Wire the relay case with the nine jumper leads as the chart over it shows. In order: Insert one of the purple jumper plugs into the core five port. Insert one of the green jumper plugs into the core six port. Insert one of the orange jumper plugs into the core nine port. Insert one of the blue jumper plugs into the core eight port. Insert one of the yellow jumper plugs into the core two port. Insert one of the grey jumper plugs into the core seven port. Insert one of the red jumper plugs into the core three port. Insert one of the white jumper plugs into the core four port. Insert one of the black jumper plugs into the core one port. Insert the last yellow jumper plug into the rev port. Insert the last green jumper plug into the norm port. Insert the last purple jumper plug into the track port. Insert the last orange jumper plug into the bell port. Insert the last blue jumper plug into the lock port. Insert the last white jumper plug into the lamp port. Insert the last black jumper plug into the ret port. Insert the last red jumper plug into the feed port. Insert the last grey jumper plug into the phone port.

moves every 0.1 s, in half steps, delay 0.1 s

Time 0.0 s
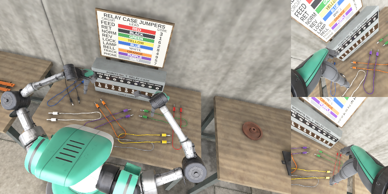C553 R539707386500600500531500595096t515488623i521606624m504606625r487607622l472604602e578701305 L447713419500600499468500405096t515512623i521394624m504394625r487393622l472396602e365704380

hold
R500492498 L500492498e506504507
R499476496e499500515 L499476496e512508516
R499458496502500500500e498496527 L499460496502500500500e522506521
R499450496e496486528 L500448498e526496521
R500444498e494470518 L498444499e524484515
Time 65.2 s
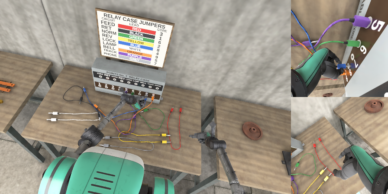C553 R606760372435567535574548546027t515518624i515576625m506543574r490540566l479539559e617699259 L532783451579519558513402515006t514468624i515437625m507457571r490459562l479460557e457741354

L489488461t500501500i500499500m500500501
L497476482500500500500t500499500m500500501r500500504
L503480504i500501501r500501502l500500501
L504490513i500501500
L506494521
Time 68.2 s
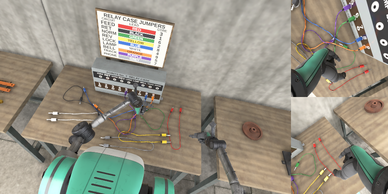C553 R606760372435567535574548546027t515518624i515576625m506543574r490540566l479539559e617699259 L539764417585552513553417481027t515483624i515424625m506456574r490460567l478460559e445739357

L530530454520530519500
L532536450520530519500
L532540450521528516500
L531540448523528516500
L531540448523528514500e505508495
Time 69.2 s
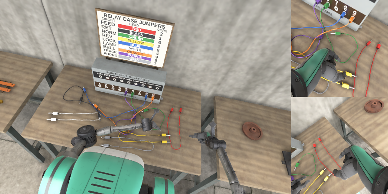C553 R606760372435567535574548546027t515518624i515576625m506543574r490540566l479539559e617699259 L554783392569572499548452426027t515483624i515424625m506456574r490460567l478460559e450743354

L529516468526528508500
L528508475527530505500
L525502479527530505500
L522492488527530505500e501486508
L523486494527528503500e500482510
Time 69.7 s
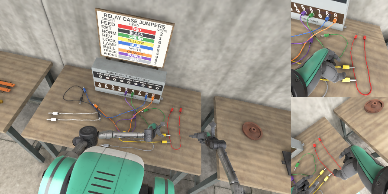C553 R606760372435567535574548546027t515518624i515576625m506543574r490540566l479539559e617699259 L561786385565576499528475407027t515483624i515424625m506456574r490460567l478460559e452744354

L522482498527528501500
L522486498524528500500
L518500499522526500500
L514520499518522499500
L508528499512512498500
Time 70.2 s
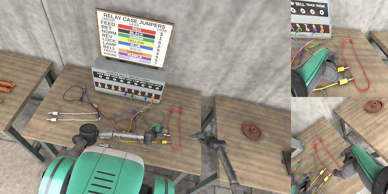C553 R606760372435567535574548546027t515518624i515576625m506543574r490540566l479539559e617699259 L566785384563577501505497400027t515483624i515424625m506456574r490460567l478460559e452741355

L504524499
L502514500
L500506500500500500500
hold
hold
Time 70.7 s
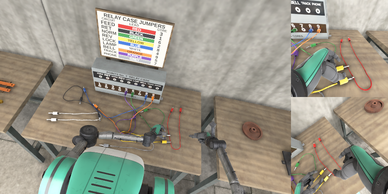C553 R606760372435567535574548546027t515518624i515576625m506543574r490540566l479539559e617699259 L567789384564577501501500400027t515483624i515424625m506456574r490460567l478460559e451743354

L498500500
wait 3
L498520511t500493500i500504500
L496542521t500488500i500510500e503506495
L495552517t500487500i500511500
L498540511t500489500i500510500
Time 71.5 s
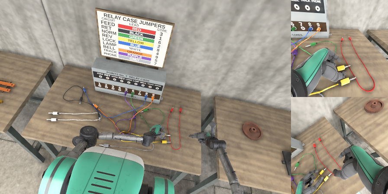C553 R606760372435567535574548546027t515518624i515576625m506543574r490540566l479539559e617699259 L566793386564577501501500400020t515477624i515428625m506456574r490460567l478460559e452744354

L500526502t500499500
Lt500496499i500504499m500500499r500499499
L500500498t501488496i502511497m500500497r500500497l501500498
Lt502480494i503517494
Lt502483494m500500497r500500497l501500497
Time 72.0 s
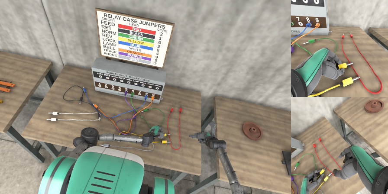C553 R606760372435567535574548546027t515518624i515576625m506543574r490540566l479539559e617699259 L566799387564577501501500400003t515466624i516439624m506456573r490460566l479460559e452746352

Li502516494m500500497r500500497
Lt501484494m500500497r500500497l500500498
Lm500500497r500500497l500500498
Lm500500497r500500497l500500498
hold
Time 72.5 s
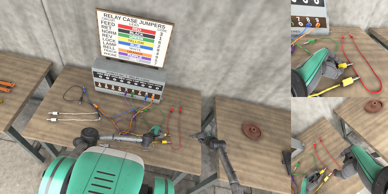C553 R606760372435567535574548546027t515518624i515576625m506543574r490540566l479539559e617699259 L566799387564577501501500400001t515464623i516440624m506456569r490460561l479460555e452746352

Lt502484494m500500497r500499497l500499498
hold
L500494500m500500497l500499498
L496470503498498500500
L491444506496496501500m500499498r499499499l500499499
L477428518492488499500e481468520
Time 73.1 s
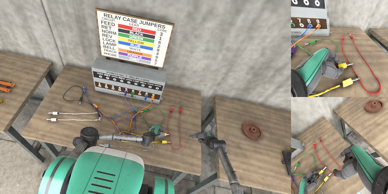C553 R606760372435567535574548546027t515518624i515576625m506543574r490540566l479539559e617699259 L566795387564577501502499400001t515464623i516440624m506456563r490459557l478459552e452745353

L461428531487478498500e475468521
L448432540484470499500r500498499e473472519
L441442545481466497500e474480515
L441444547481464495500e474480513
L441444547481466495500
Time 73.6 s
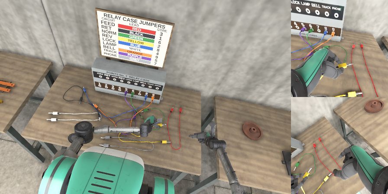C553 R606760372435567535574548546027t515518624i515576625m506543574r490540566l479539559e617699259 L555779397565576506525487404002t515464623i516440624m506455563r490457556l478458551e446739357

L441446545481466495500
L441444545482466493500
L441446545484464491500
L441446547484464491500e481478507
L441446547484466489500e481476507
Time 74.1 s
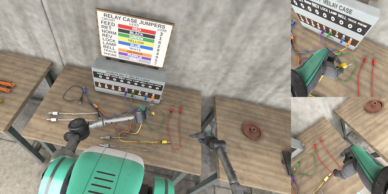C553 R606760372435567535574548546027t515518624i515576625m506543574r490540566l479539559e617699259 L540765409566573515551470419002t515464623i516440624m506455563r490457556l478458551e440735360

L441446545484466489500e483478507
L435456544483466487500e476488504
L433464545485468484500e472492503
L425474546485468482500e463498499
L420484543482470481500e459502495
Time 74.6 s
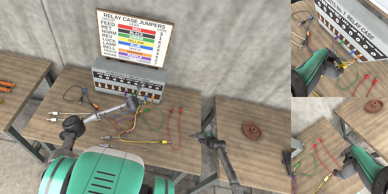C553 R606760372435567535574548546027t515518624i515576625m506543574r490540566l479539559e617699259 L524753421569568525567453443002t515464623i516440624m506455563r490457556l478458551e434730361

L414498540482472479500e450510491
L407512539484472479500e443518486
L401524538486474476500e436524481
L399534537485476474500e432526474
L399542535485478472500e433528469
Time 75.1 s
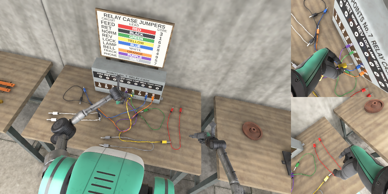C553 R606760372435567535574548546027t515518624i515576625m506543574r490540566l479539559e617699259 L501755432574558533567433468002t515464623i516440624m506455563r490457556l478458551e420733358

L398548533485480472500e437526467
L398552531487482472500e443526464
L400548532489480472500e449522463
L400548530489480472500e455518465
L402550530489480472500e462518468
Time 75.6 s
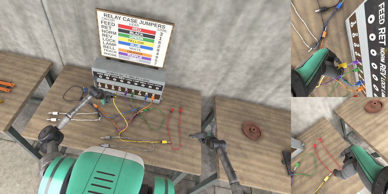C553 R606759372435567535574548546027t515518624i515576625m506543574r490540566l479539559e617699259 L475766441580543541551415489002t515464623i516440624m506455563r490457556l478458551e405740350

L406550533491482473500e473516474
L417552537493482475500
L443550543496486480500
L469546544498492488500
L491532538499496494500t503485495i503517494
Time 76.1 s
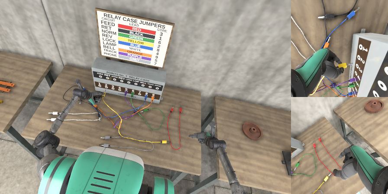C553 R606759372435567535575548546027t515518624i515576625m506543574r490540566l479539559e617699259 L455779451581529551533406501002t515464623i516440624m506455563r490457556l478458551e400744344

L499520527
L502510514
hold
L500500500
hold
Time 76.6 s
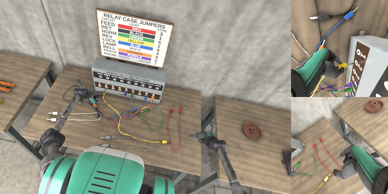C553 R606760372435567535574548546027t515518624i515576625m506543574r490540566l479539559e617699259 L454783456581528551532405501002t516465624i516441624m506455563r490457556l478458551e406744348

hold
L501502504504504499500
L499504508508506499500
L499504514510506498500
L501502518508506499500
L502500524
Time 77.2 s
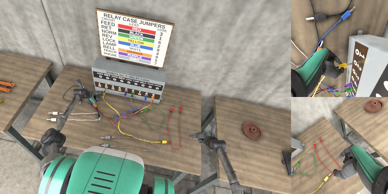C553 R606760372435567535574548546027t515518624i515576625m506543574r490540566l479539559e617699259 L454784457583525550531405497002t516465624i516441624m506455563r490457556l478458551e407745348

L505498528
L507498527
L507498525
hold
L504498509
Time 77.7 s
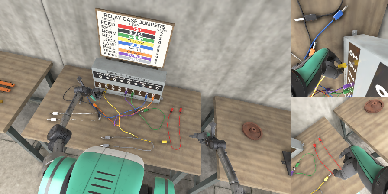C553 R606760372435567535574548546027t515518624i515576625m506543574r490540566l479539559e617699259 L455784463584524549531405495002t515465624i516441624m506455563r490457556l478458551e415741354

hold
hold
L503498506t502488496i502512495
Lt501496499i501504499
Lt500501500i500499500
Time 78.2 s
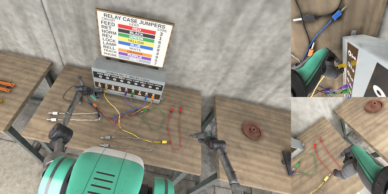C553 R606759371435567535574548546027t515518624i515576625m506543574r490540566l479539559e617699259 L455784464584525549531405495002t515465623i516440624m506455563r490457556l478458551e417740355

L500498498t501502500i500499500
L491496475t501502500i500499500
L484492454t500502500i500499500
L489484459
L499478482t500502500m500500501r500500501l500500501
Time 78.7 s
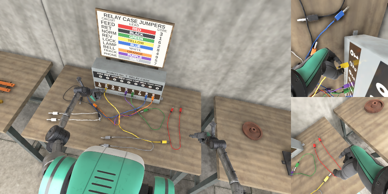C553 R606760372435567535574548546027t515518624i515576625m506543574r490540566l479539559e617699259 L454783461583524549531405495006t515467624i516438625m506455563r490457556l478458551e410743350

L507482505t500503500i500499500m500501505r500502504l501502503
L507490517i499498500m500501504r500501503l500501503
L508494521t500502501m500501507r500502506l500502505
L508494523l500501504
L509490529i500500501m500500505r500501505l501501504
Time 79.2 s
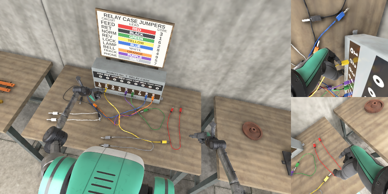C553 R606760372435567535574548546027t515518624i515576625m506543574r490540566l479539559e617699259 L454780460584525549531405495010t515471624i515435625m507456567r490459560l478460555e410742351

L510492535r500500502
L511496528
Li501504500
Li501504500
hold
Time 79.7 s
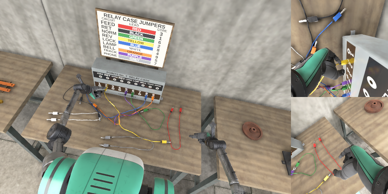C553 R606759371435567535574548546027t515518624i515576625m506543574r490540566l479539559e617699259 L455779463584526549532405496012t515471625i514432626m507457572r490460564l479461558e415739354

R497504507 L508498513t500502500i501503499
R469510508502492498500 L495500497502500500500t500508500i501497499m500500501r500500501
R437516509503484495500 L478496478500500500500t500511500i501492499m500500502l500500501
R408520511505478493500 L460472460i501491499e428510464
R394520509505476493500 L453438452i500493500r500500501
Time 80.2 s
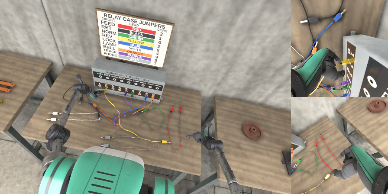C553 R600761372434568533573546551027t515518624i515576625m506543574r490540566l479539559e617700259 L454779462583526548532405496019t515478625i515430625m507457573r490460565l479461559e411741352

R385520507507474493500 L459414440503506506500
R386522509507474493500 L469412432504514513500i499500501
R386524511507474495500 L474430421506522521500
R386524510507474495500 L472450414507526525500i500501500
R386524510507474495500 L469464410509530527500
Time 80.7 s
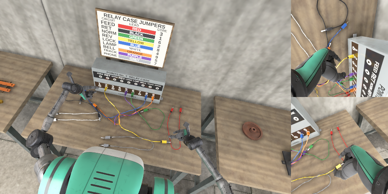C553 R572767374432571521562539568027t515518624i515576625m506543574r490540566l479539559e618714267 L444761446584532543539408491027t515482625i515423626m507457574r490460566l479461559e392738342

R386522508509474494500 L465466409511532526500
R386524508509474494500 L460470412513532526500e434454437
R386524508509474494500 L454472417515530526500e435442431
R384522509509472494500 L445476422515530526500
R384522509509472496500e458564560 L440482427514532524500
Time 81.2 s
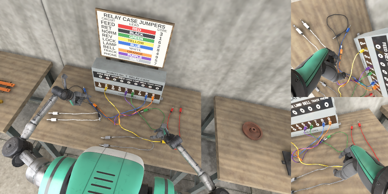C553 R542773376432573511546530583027t515518624i515576625m506543574r490540566l479539559e613736280 L435753423584548526554421471027t515483625i515424625m507457574r490460566l479461559e375728326

R386520508511472496500 L440490436516532523500
R387518506511474496500 L443498445518530523500
R385518505511472496500 L450514460520530521500
R385514505514470498500 L459526473520530519500
R385512503516470497500 L469536487519526515500
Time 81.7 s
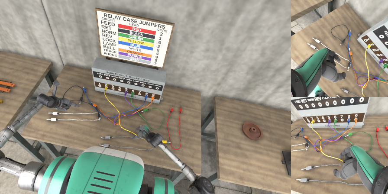C553 R513778377434575501524520595027t515518624i515576625m506543574r490540566l479539559e600751295 L420753408577562514558440445027t515483625i515424625m507457574r490460566l479461559e365703308

R384508501516470499500e442530551 L479536496515520514500
R384506499516468499500e442522551 L490524500510512508500
R387508496518468501500e441520545
R406520495516472501500
R428534497513480502500
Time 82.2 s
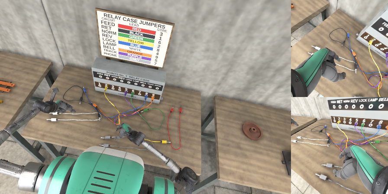C553 R483781377436576493497506600027t515518624i515576625m506543574r490540566l479539559e585759308 L415760406573568510553452430027t515483625i515424625m507457574r490460566l479461559e365697304

R461536499506490501500
R486528499502496502500
R500514500
R504506499
R502502500
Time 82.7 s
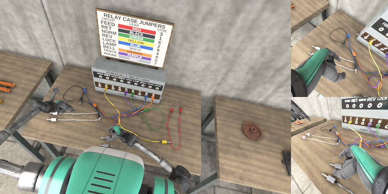C553 R473788377436576491487500599027t515518624i515576625m506543574r490540566l479539559e579762310 L415759406573568510554452430027t515483625i515424625m507457574r490460566l479461559e365698304

hold
hold
hold
R501520504t500505500i500495500
R500540510502498498500t500511500i500489500
R499550508t500511500i500489500
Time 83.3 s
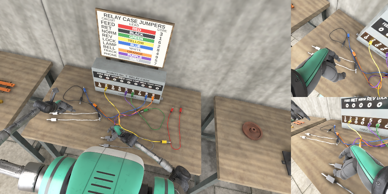C553 R473789377436576492487500599026t515518624i515575625m506543574r490540566l479539559e578763309 L415759406573568510554452430027t515483625i515424625m507457574r490460566l479461559e365698304

R499540504t500510500i500488500
R500524500t500507500i500495500
Rt501503499i501495499r500500499
Rt500499500i500498500r499500500
Rt500502500i500497500
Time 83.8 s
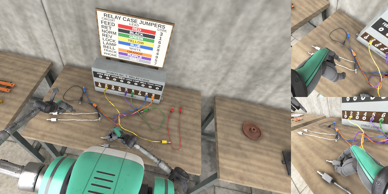C553 R473798378437577491486500599005t515532624i515562625m507543574r490540566l479539559e577764308 L415759406573568510554452430027t515483625i515424625m507457574r490460566l479461559e365698304

Rt500502501
Rt500503500
Rt500503499i501496499
Rt501510496i502488496m500500498r500501498l500500498
Rt501517494i503482493m500500497r501500497
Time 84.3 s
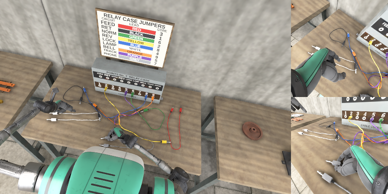C553 R473798378437577491486500599004t515532624i516560625m507543574r490540566l479539559e577764308 L415759406573568510554452430027t515483625i515424625m507457574r490460566l479461559e365698304

Rt502518494i503482493m500500497l501500497
Rt502518494i503482493m500500497r500500497
Rm500500497r500500497l501501498
R500494500m500500497r500500497l500500498
R502470500498502500500m500500497r500500497l500500498
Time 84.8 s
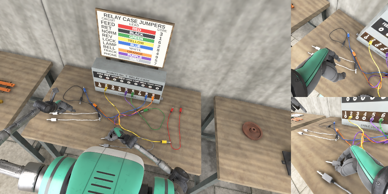C553 R473798378437577491486500599002t515533624i516558625m507543569r490540562l479540556e577764308 L415759406573568510554452430027t515483625i515424625m507457574r490460566l479461559e365698304

R504446499494506501500e509484515
R512448498488516500500m500500497r500501497l500501498
R518468499481524497500
R523488502475530498500
R524494508474532501500m500501498r499501499l500501498
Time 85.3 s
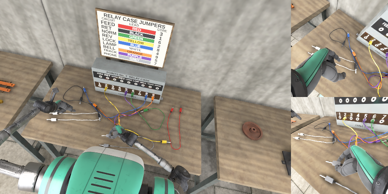C553 R477788378436576492502512599002t515533624i516558625m507544565r490541558l479540553e577763310 L415759406573568510554452430027t515483625i515424625m507457574r490460566l479461559e365698304

R526496518474532503500
R527492526476532502500
R530492533476532504500m500501499r500501499
R529490535477532506500
R531490539475532507500
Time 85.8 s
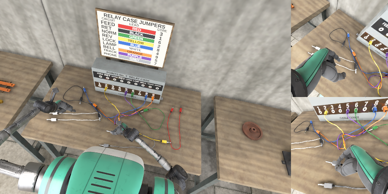C553 R483787384432573494526532591003t515533624i516558625m507545563r490542557l478541551e575763311 L415759406573568510554452430027t515483625i515424625m507457574r490460566l479461559e365698304

R532488541477532508500
R532490543477532510500
R532490543477532510500e491490516
R532490543480532512500e491490518
R534490543480532514500
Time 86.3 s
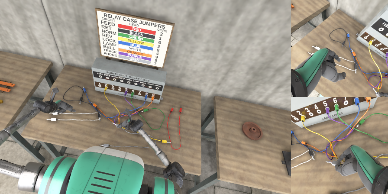C553 R490784395425566500546552572003t515533624i516558625m507545563r490542556l478541551e571762315 L415759406573568510554452430027t515483625i515424625m507457574r490460566l479461559e365698304

R534492541480532516500
R532488543482534515500
R532490541482534515500
R532490541483532517500
R532490541485532519500
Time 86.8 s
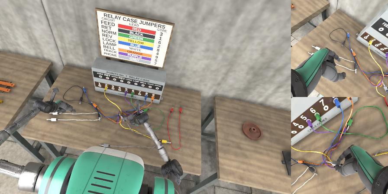C553 R499781407417555514554571544003t515533624i516558625m507545563r490542556l478541551e568761319 L415759406573568510554452430027t515483625i515424625m507457574r490460566l479461559e365698304

R532492541485532521500
R531492539487532521500
R529492539487532521500
R529492539490534522500t503519493i503483493r500501499
R527492538490534522500e503490508
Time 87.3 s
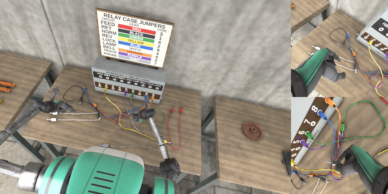C553 R506778417415543530550584522003t515533624i516558625m507545563r490542556l478541551e565760320 L415759406573568510554452430027t515483625i515424625m507457574r490460566l479461559e365698304

R527494536492532524500e516486507
R526494534494532523500e509492504
R524498532494532523500e498502498
R522498531496532523500
R519500529498534525500
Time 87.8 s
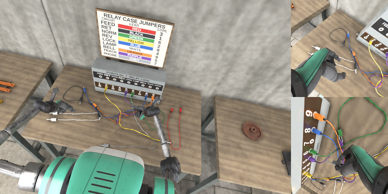C553 R513777428419528552535594504003t515534624i516558625m507545563r490543556l478541551e566758322 L415759406573568510554452430027t515483625i515424625m507457574r490460566l479461559e365698304

R519504527498534525500
R517506529500532524500
R516508534502530524500
R516520542503524518500
R515528550502518512500
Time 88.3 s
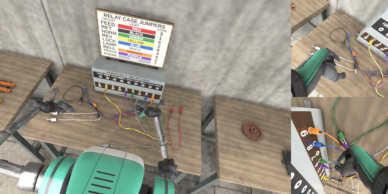C553 R518778436432512573514599497003t515534624i516558625m507545563r490543556l478541551e562761320 L415759406573568510554452430027t515483625i515424625m507457574r490460566l479461559e365698304

R512528543501510506500t502518494i504481493
R505520528
R502508514
R501502506
hold
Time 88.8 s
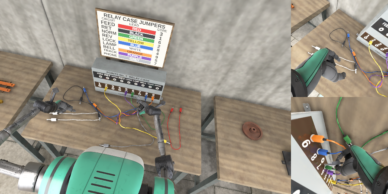C553 R520783445436509577510599496002t513535623i522557626m507545563r490543556l478541551e558758324 L415759406573568510554452430027t515483625i515424625m507457574r490460566l479461559e365698304

Rt504516495i498483493
Rt504515495i497484493
Rt504514496i497485494
Rt504514496i499485494
Rt504514496i502486495
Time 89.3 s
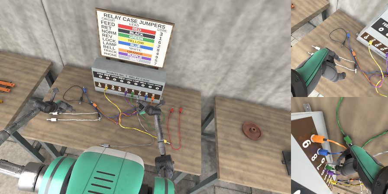C553 R520783445436509577510599496003t513533624i516558625m507545563r490543556l478541551e558758325 L415759406573568510554452430027t515483625i515424625m507457574r490460566l479461559e365698304

Rt503514496i502487495
R500498500498500502500t503513497i502488496
R502498500492502503500t503512497
R502496502486504502500
R502496502486504502500t502511497i501489497
